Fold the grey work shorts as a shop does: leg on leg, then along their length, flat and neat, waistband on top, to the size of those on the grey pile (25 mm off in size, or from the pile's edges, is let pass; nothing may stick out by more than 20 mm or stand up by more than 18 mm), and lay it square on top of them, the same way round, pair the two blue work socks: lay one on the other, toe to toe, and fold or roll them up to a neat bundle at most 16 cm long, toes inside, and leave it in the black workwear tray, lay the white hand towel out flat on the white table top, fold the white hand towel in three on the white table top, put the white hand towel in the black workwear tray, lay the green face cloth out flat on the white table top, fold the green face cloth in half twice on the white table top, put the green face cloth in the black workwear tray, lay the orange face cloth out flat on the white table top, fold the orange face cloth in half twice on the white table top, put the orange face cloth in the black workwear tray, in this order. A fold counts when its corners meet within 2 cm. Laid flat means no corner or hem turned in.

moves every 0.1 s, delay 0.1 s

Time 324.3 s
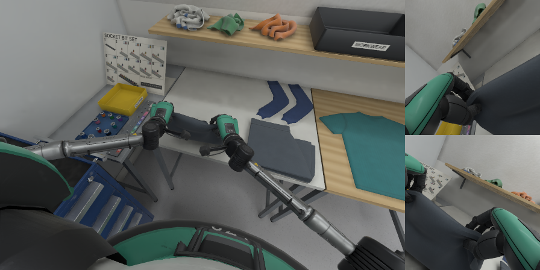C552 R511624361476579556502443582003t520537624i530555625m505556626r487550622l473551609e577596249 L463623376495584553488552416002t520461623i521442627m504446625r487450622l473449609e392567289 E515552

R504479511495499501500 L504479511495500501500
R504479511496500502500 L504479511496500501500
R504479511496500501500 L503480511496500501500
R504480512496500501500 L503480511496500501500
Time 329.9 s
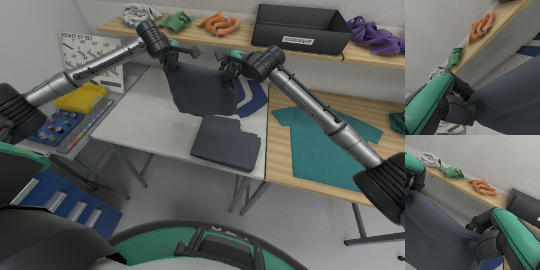C552 R517583383470589534506466594003t520537624i529555625m505555626r487550622l473551609e582570278 L470582397488595530484528405002t520461624i521442626m505446625r487451622l473450609e404556308 E515552

E447486
E440484
E454488
hold
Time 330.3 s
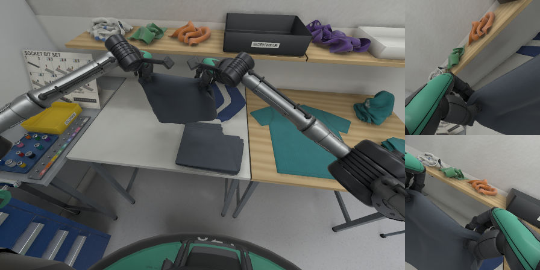C549 R491584384465589529489466593003t520537624i529555625m505555626r487550622l473551609e573570291 L442583390483595528501528404002t520461624i521442626m505446625r487451622l473450609e393556290 E505549

hold
hold
hold
hold
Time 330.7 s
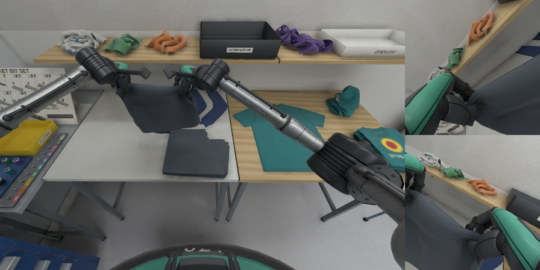C548 R478584383462589525481466592003t520537624i529555625m505555626r487550622l473551609e568571298 L428583384481595526510528405002t520461624i521442626m505446625r487451622l473450609e388557280 E500548

hold
hold
hold
R507500503 L507500503
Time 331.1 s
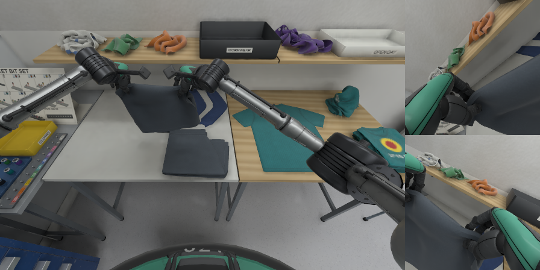C548 R478584383462589525481466592003t520537624i529555625m505555626r487550622l473551609e568571298 L428583384481595526510528405002t520461624i521442626m505446625r487451622l473450609e388557280 E500548

R513500507 L513500508
R517500509 L516500510
R517500509 L517500510
R516500509 L516500509
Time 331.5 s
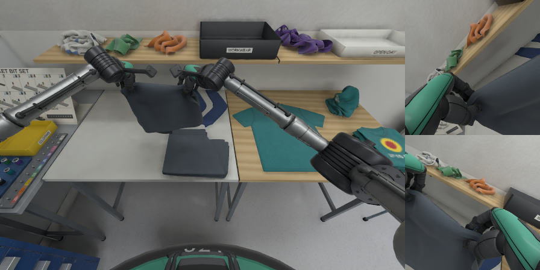C548 R482584385462589525481466592003t520537624i529555625m505555626r487550622l473551609e570570297 L433584387481595526510528405002t520461624i521442626m505446625r487451622l473450609e392558284 E500548

R516500508 L515499509
R516500508500501500500 L515500509
R516500509 L515500509
R516500509 L515500509500501501500
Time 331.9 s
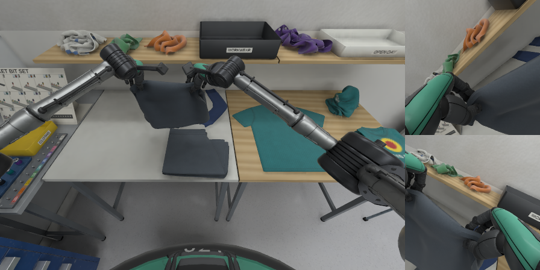C548 R489585389462589525481466592003t520537624i529555625m505555626r487550622l473551609e573570297 L440584391481595526510528405002t520461624i521442626m505446625r487451622l473450609e398559289 E500548

R516499508501500501500 L516500509
R516499508 L516500509
R516500508 L515500509
R515500508 L515500509
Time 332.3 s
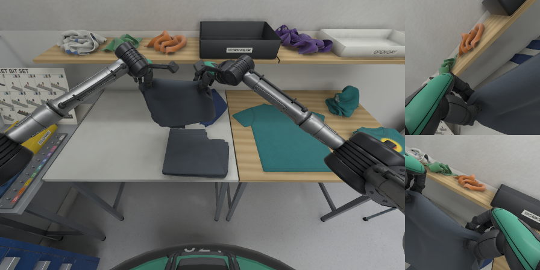C548 R496585393462589526482465592003t520537625i529555625m505555626r487550622l473551609e576569296 L446584395480595526509528404002t521461624i521442626m505446625r487451622l473450609e404560293 E500548

R515500508 L515500509
R516500509 L515500509501500500500
R516500509 L515501509
R514504508 L514504508
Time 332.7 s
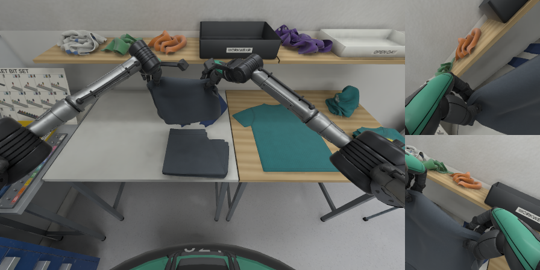C548 R503585397462589526482465592003t520537625i529555625m505555626r487550622l473551609e578568296 L453585399480594526509528404002t521461624i521442626m505446625r487451622l473450609e411560297 E500548

R512508507 L512508507
R511510507 L510510507e510499505
R511511507e503498500 L510510507
R511511507 L511510507
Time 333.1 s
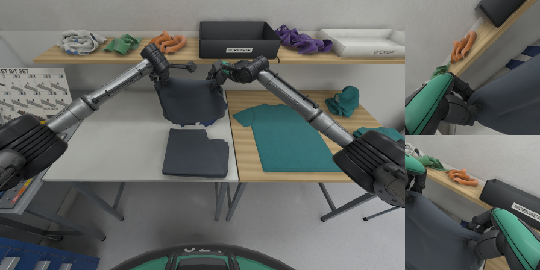C548 R508588400462589526482465592003t520537625i529555625m505555626r487550622l473551609e579567296 L458588403480594526508528404002t521461624i521442626m505446625r487451622l473450609e417560300 E500548

R511510506 L511511506
R507513499 L507513499
R503515493501501500500 L502514493501500500500
R499514490 L499515490
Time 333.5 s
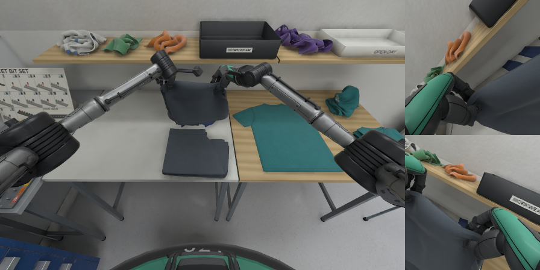C548 R512594403462589526482465592003t520537625i529555625m505555626r487550622l473551609e580567295 L463594405480594526509528404002t521461624i521442626m505446625r487451622l473450609e421561301 E500548

R499514489501500500500 L498514490502500499500
R499513488502499500500 L499514489
R500514487 L501513487501500500500
R501513486501500500500 L500513486501500500500
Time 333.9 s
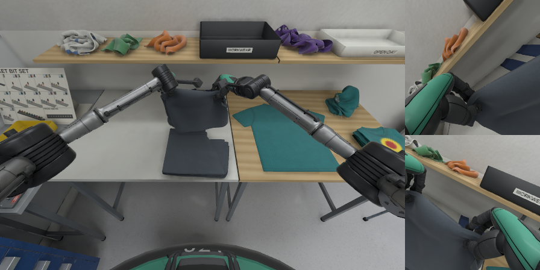C548 R512600398462588528482463591003t520537625i529555625m505555626r487550622l473551609e582572292 L463600401481594529509531405002t521461624i521442626m505446625r487451622l473450609e418565298 E500548

R501512486502500500500 L500513486502500500500
R500512486502500500500 L500512486
R500512486 L500512485501500500500
R500512486501500500500 L500512486501500500500
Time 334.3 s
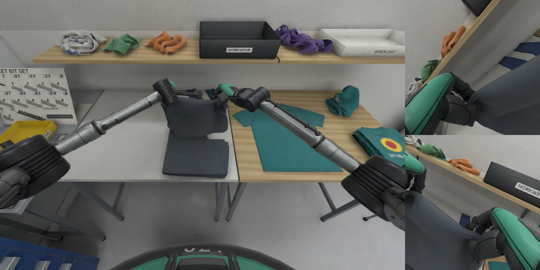C548 R512606393462587531483461590003t520537625i529555625m505555626r487550622l473551609e584577287 L462606395480593531508533406002t521461624i521442626m505446625r487451622l473450609e415569294 E500548

R500512487502499500500 L500513487502500500500
R500512487 L500512488
R500511487501500500500 L500511488501500500500e493503494
R500511487502500500500 L500512487501500499500
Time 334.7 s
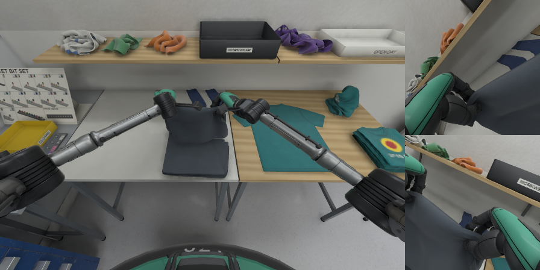C548 R512612387462587532482459589003t520537625i529555625m505555626r487550622l473551609e586580282 L463612390480592533508535407002t521461624i521442626m505446625r487451622l473450609e412572291 E500548

R500511488 L500511488501500499500
R500507492501500500500 L500506492501500500500
hold
hold
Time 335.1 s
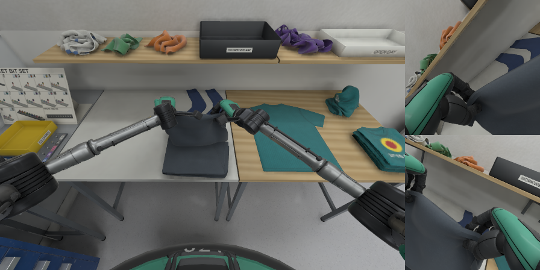C548 R512616383462586534482457589003t520537625i529555625m505555626r487550622l473551609e587584277 L463616385481592535508537407002t520461624i521442626m505446625r487451622l473450609e410574288 E500548

hold
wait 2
L500499500
hold
hold
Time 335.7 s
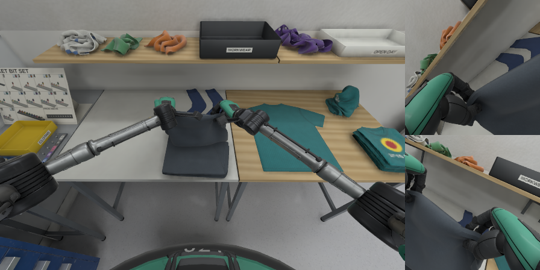C548 R512616383462586534482457589003t520537625i529555625m505555626r487550622l473551609e587584277 L463616385481592535508537407002t520461624i521442626m505446625r487451622l473450609e410574288 E500548

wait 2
R500499499 L500500499
R500501494 L500502494
R501503488501500500500 L500504488501500500500
R500504484502500500500 L500504485502500500500
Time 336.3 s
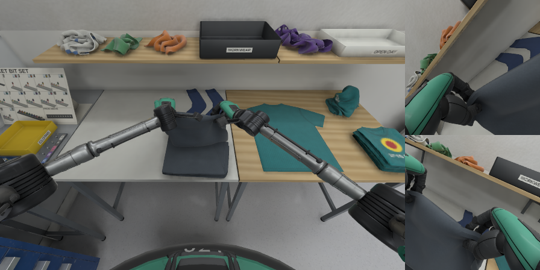C548 R512617381462586534482457589003t520537625i529555625m505555626r487550622l473551609e587584276 L463617383481592535508537407002t520461624i521442626m505446625r487451622l473450609e409574288 E500548

R500504484502500500500 L500504484
R500504485 L500505485501500499500
R500505486502500500500 L500506486502500499500
R500506487 L500506487502500500500
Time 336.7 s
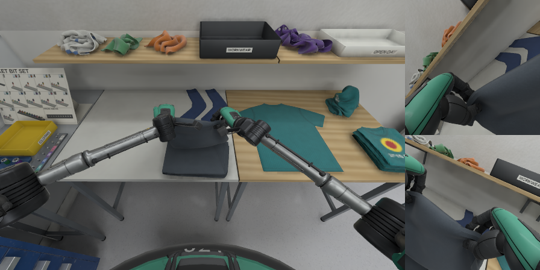C548 R512619375463585537483455587003t520537625i529555625m505555626r487550622l473551609e589588270 L463619377481591537508539408002t520461624i521442626m505446625r487451622l473450609e406576284 E500548

R500507487503499500500 L500507487502499500500
R500507487503499500500e502505487 L500507487503499500500
R501508487503500500500e501505486 L501508487503500500500
R500507488503500500500 L500508488503500500500
